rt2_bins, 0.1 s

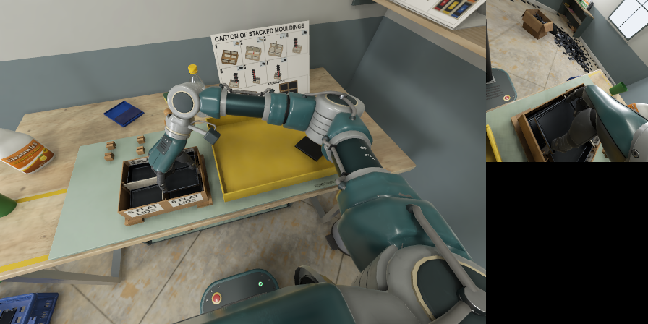R 426 89 117, 1 0 -100, -51 86 -1, 56, tips 14 -3 124, 19 92 126, 6 43 75, -10 40 66, -21 39 60. Base. Camera 123 -20 578, 54 -15 -83, -26 -97 0

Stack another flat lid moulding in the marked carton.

0 128 128 128 128 128 128 67 128 128 128 128 128 128 128 128 128 128 128 128 128 128 128 128 128 128
